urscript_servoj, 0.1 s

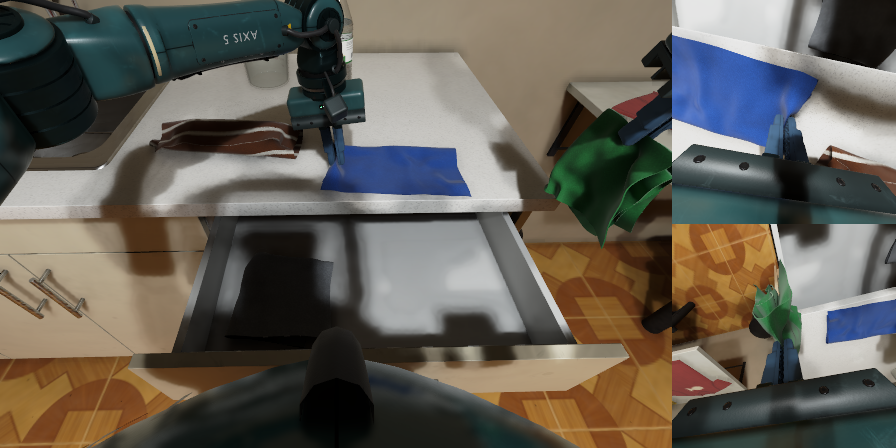R joints 110 74 -82 117 -86 98 -138, 420 -335 1073, 33 0 -94, -1 100 0, 3. L joints 98 7 -101 59 -73 80 -130, 564 1 935, 1 -14 -99, 1 99 -14, 5. Torso joints 341. Base. Head 0 48. Camera 108 0 1267, 67 0 -74, 0 -100 0
servoj([1.9235, 1.2954, -1.4353, 2.0334, -1.4961, 1.7027, -2.4124]) # right
rq_move(248) # right
servoj([1.7166, 0.1297, -1.7555, 1.0366, -1.2790, 1.3886, -2.2751]) # left
rq_move(244) # left
set_torso([0.341])
set_base([0.000, 0.000, 0.0000])
set_head([0.0016, 0.8375])

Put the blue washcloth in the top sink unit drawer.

servoj([1.9233, 1.2965, -1.4353, 2.0336, -1.4957, 1.7015, -2.4132]) # right
rq_move(247) # right
servoj([1.7409, 0.1131, -1.7503, 1.0175, -1.2717, 1.4241, -2.2742]) # left
rq_move(245) # left
set_base([0.000, 0.000, 0.0002])
set_head([0.0020, 0.8358])
